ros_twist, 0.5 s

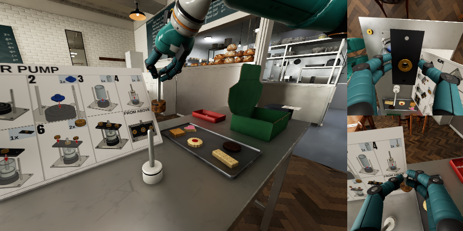R 521 -260 240, 79 -7 -60, -10 -100 -1, 3, tips 0 -11 146, 12 10 146, -12 9 146. L 461 164 208, -1 0 -100, 100 0 -1, 53, tips 0 35 145, 12 -34 146, -12 -34 146. Base. Head -37 17. Camera 183 -57 235, 76 -58 -30, -60 -80 0

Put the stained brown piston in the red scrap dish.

right_twist: {linear: {x: 0.070, y: -0.251, z: -0.042}, angular: {x: 0.02, y: 0.04, z: -0.58}}
right_gripper: {position: 0.000}
right_thumb: {thumb_x: 0.000, thumb_y: 0.000, thumb_z: 0.000}
right_index: {index_x: 0.000, index_y: 0.000, index_z: 0.000}
right_middle: {middle_x: 0.000, middle_y: 0.000, middle_z: 0.000}
left_twist: {linear: {x: 0.000, y: 0.000, z: 0.000}, angular: {x: 0.00, y: 0.00, z: 0.00}}
left_gripper: {position: 0.038}
left_thumb: {thumb_x: 0.000, thumb_y: 0.000, thumb_z: 0.000}
left_index: {index_x: 0.000, index_y: 0.000, index_z: 0.000}
left_middle: {middle_x: 0.000, middle_y: 0.000, middle_z: 0.000}
cmd_vel: {linear: {x: 0.000, y: 0.000}, angular: {z: 0.000}}
head: {pan: 0.00, tilt: 0.00}
